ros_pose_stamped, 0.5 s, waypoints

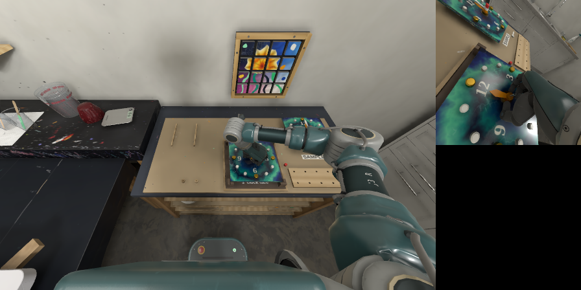R 469 -165 856, 0 1 -100, -18 -98 -1, 12, tips 17 28 106, 17 66 107, 7 44 73, -10 41 65, -21 39 59. Base. Head 0 54. Camera 127 -3 1442, 59 0 -81, 0 -100 0
pose: {position: {x: 0.4690, y: -0.1655, z: 0.8560}, orientation: {x: -0.996, y: 0.090, z: 0.002, w: 0.003}}
gripper: {position: 0.0123}
thumb: {thumb_x: 0.0174, thumb_y: 0.0276, thumb_z: 0.1058}
index: {index_x: 0.0175, index_y: 0.0658, index_z: 0.1071}
middle: {middle_x: 0.0066, middle_y: 0.0439, middle_z: 0.0735}
ring: {ring_x: -0.0096, ring_y: 0.0406, ring_z: 0.0653}
little: {little_x: -0.0215, little_y: 0.0391, little_z: 0.0591}
base: {forward: 0.0000, left: 0.0000, turn_left: 0.000}
head: {pan: 0.002, tilt: 0.942}

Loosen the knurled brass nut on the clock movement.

pose: {position: {x: 0.4685, y: -0.1669, z: 0.8558}, orientation: {x: -0.987, y: -0.161, z: 0.002, w: 0.004}}
gripper: {position: 0.0000}
thumb: {thumb_x: 0.0189, thumb_y: 0.0406, thumb_z: 0.1007}
index: {index_x: 0.0205, index_y: 0.0514, index_z: 0.1010}
middle: {middle_x: 0.0066, middle_y: 0.0440, middle_z: 0.0673}
ring: {ring_x: -0.0096, ring_y: 0.0406, ring_z: 0.0609}
little: {little_x: -0.0208, little_y: 0.0395, little_z: 0.0540}
base: {forward: 0.0000, left: -0.0001, turn_left: 0.000}
head: {pan: 0.001, tilt: 0.941}
